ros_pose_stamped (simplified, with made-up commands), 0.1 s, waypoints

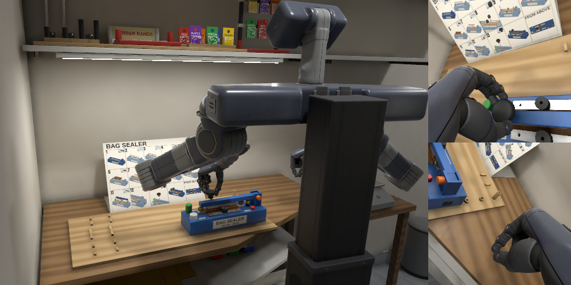R 473 -266 180, 0 0 -100, 70 71 0, 0, tips 11 45 124, 19 54 124, 6 44 68, -10 41 60, -22 40 54. L 439 120 156, 0 0 -100, -80 -60 0, 29, tips 14 -24 124, 24 -68 125, 6 -69 125, -10 -43 56, -22 -42 51. Base. Camera -737 489 657, 92 -29 -25, -30 -95 3
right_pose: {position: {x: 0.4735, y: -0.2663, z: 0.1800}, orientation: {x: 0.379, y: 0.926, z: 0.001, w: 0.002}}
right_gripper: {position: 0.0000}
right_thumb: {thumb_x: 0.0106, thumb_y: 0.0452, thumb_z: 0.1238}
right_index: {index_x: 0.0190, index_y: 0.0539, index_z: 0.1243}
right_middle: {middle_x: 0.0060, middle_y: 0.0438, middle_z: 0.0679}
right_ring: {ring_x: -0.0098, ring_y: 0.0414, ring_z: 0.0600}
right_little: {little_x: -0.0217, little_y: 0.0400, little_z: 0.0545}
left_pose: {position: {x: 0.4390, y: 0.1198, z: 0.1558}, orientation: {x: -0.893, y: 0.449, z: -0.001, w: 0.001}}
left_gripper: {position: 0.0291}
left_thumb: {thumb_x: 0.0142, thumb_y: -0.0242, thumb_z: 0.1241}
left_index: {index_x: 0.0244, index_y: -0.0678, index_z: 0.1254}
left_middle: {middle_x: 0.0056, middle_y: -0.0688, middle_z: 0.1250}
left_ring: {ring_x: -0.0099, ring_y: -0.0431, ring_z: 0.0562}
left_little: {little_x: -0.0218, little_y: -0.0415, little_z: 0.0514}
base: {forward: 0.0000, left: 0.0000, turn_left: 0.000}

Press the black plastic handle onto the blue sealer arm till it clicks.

right_pose: {position: {x: 0.4729, y: -0.2666, z: 0.1799}, orientation: {x: 0.379, y: 0.926, z: 0.001, w: 0.002}}
right_gripper: {position: 0.0003}
right_thumb: {thumb_x: 0.0126, thumb_y: 0.0466, thumb_z: 0.1236}
right_index: {index_x: 0.0191, index_y: 0.0528, index_z: 0.1241}
right_middle: {middle_x: 0.0061, middle_y: 0.0437, middle_z: 0.0672}
right_ring: {ring_x: -0.0099, ring_y: 0.0415, ring_z: 0.0600}
right_little: {little_x: -0.0208, little_y: 0.0409, little_z: 0.0537}
left_pose: {position: {x: 0.4376, y: 0.1195, z: 0.1482}, orientation: {x: -0.893, y: 0.451, z: -0.001, w: 0.001}}
left_gripper: {position: 0.0144}
left_thumb: {thumb_x: 0.0196, thumb_y: -0.0642, thumb_z: 0.1071}
left_index: {index_x: 0.0206, index_y: -0.0464, index_z: 0.1182}
left_middle: {middle_x: 0.0053, middle_y: -0.0480, middle_z: 0.1164}
left_ring: {ring_x: -0.0100, ring_y: -0.0433, ring_z: 0.0561}
left_little: {little_x: -0.0213, little_y: -0.0411, little_z: 0.0517}
base: {forward: -0.0001, left: 0.0000, turn_left: -0.001}
